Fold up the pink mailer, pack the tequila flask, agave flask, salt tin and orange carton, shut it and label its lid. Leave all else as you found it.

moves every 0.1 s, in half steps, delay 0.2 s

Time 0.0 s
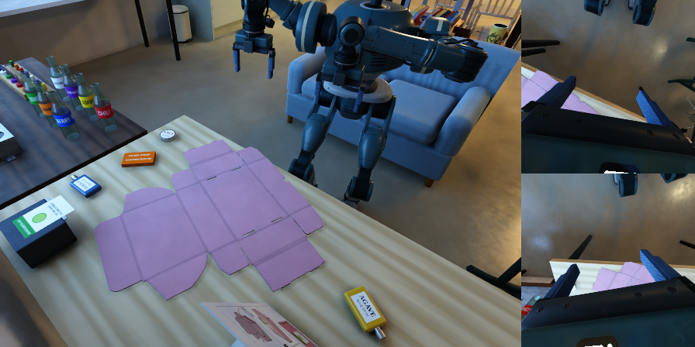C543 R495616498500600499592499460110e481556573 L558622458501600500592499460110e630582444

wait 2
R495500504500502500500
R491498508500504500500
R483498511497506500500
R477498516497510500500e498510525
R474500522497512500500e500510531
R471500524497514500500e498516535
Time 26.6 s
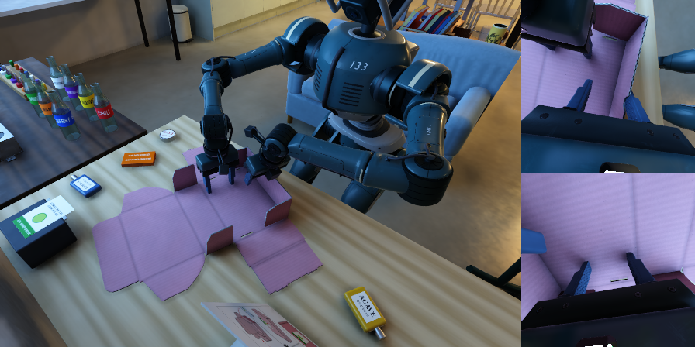C543 R470667414500600499413500450064e464613489 L498656413475590535585503552056e576601356

L506504502503502497460
L511502506501500498460
L512502507500500500466
L511502506
L511502506
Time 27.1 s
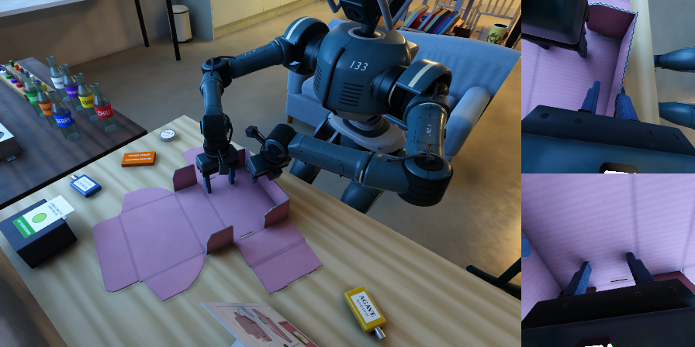C543 R470667414500600499413500450064e464613489 L500657414478591537586500551025e576601356

L507502504
L504502501
hold
hold
hold
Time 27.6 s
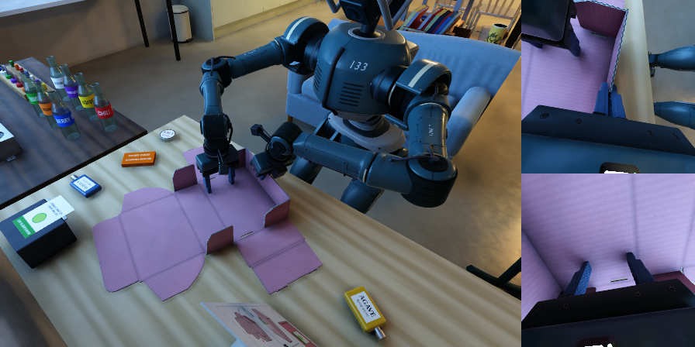C543 R470667414500600499413500450064e464613489 L503657415478591536586501550003e578601355

R500498503502498501526
R500474503
R498440506
R494414508
R481408508
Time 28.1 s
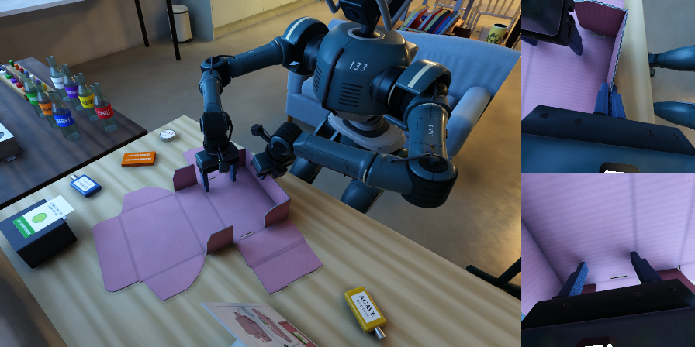C543 R470663415500600500414500449081e464612489 L503657415478591536586501550003e578601355

R465416505
R445440501
R424464498
R413486493
R415504493502502501500
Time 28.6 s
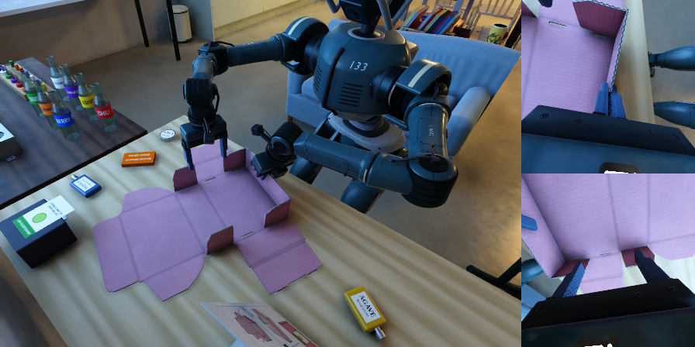C543 R461643416500600500414500449090e462601490 L503657415478591536586501550003e578601355

R437538495
R467570496500500500500
R490578500
R505566504
R518536512
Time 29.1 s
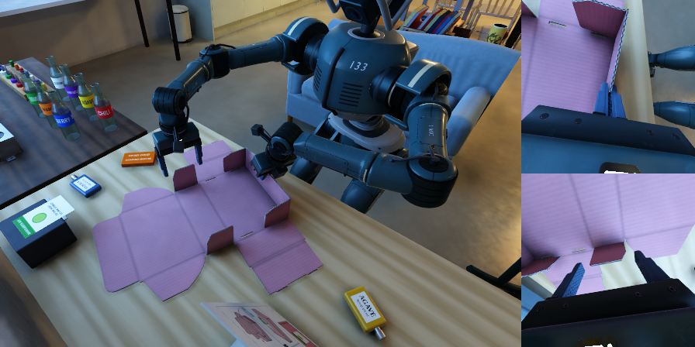C543 R445651415501600501414501450090e464602486 L503657415478591536586501550003e578601355

R527508517
R529484516
R529474516
R533470517 L494502498500496500500
R538470520
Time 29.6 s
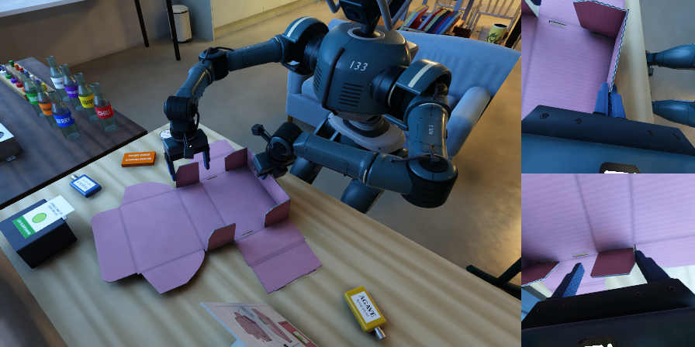C543 R450655418499600500413499450091e462606491 L503657416480591537587500549003e578601355

R542476524 L493502496
R544482525
R545490524
R544496523
R544504525
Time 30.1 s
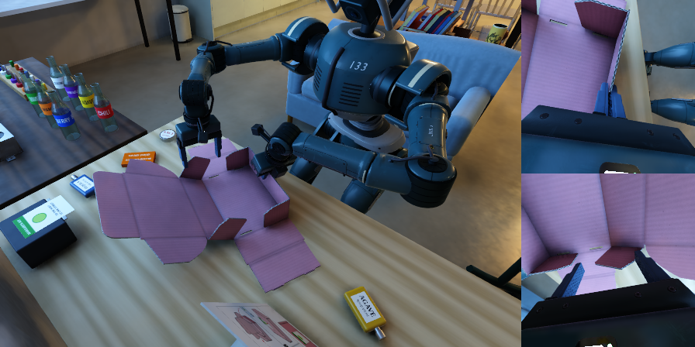C543 R458647423498600499413498450091e460603497 L504657416481591538588498548003e577601355

R544510525
R539518524
R535522521
R526526516
R518528512
